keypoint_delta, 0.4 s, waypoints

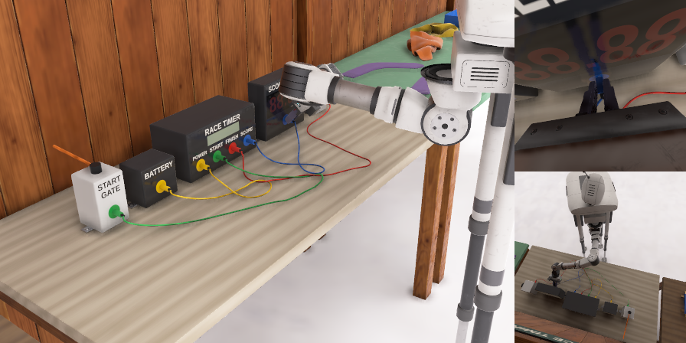R 83 730 1845, -52 75 42, 63 0 78, 12. Base. Camera 781, -2 45 89, 100 4 0

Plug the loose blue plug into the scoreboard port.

R491502506503496510487496491 B500500500
